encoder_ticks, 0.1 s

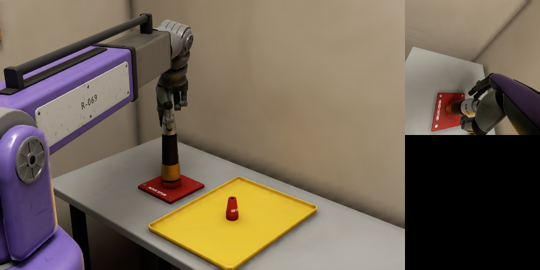R joints -32 90 148 13 -69 -34, 601 392 976, -9 -21 -97, 44 87 -23, 45, tips 15 17 122, 24 77 123, 6 78 123, -9 31 78, -18 32 70. Torso joints 700. Base. Camera -109 -681 1483, 56 73 -39, 79 -61 -1
1688,3070,148,2194,1258,1657,45,15,17,122,24,77,123,6,78,123,-9,31,78,-18,32,70,700,0,0,2048

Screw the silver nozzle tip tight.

1707,3069,177,2297,1141,1290,45,15,18,122,24,77,123,6,78,123,-8,31,78,-18,33,70,700,0,0,2048
